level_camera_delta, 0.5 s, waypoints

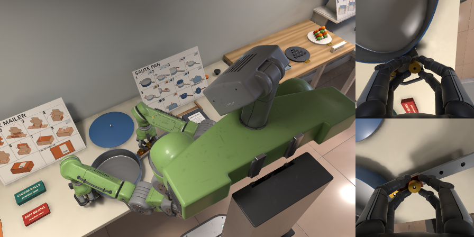R -189 1154 792, 0 100 0, 94 0 34, 14, tips 18 -15 147, 18 15 147, -18 15 147, -18 -15 147. L -440 1157 523, 0 100 0, 30 0 -95, 14, tips 19 15 147, 18 -15 147, -18 -15 147, -18 15 147. Base. Camera 2041, -3 77 64, 100 3 0

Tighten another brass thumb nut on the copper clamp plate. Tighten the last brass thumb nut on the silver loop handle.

R500501499500364500488t500506500i500494500m500494500r500505500 L500500500501364500490t500495500i500505500m500505500r500494500 B500501500
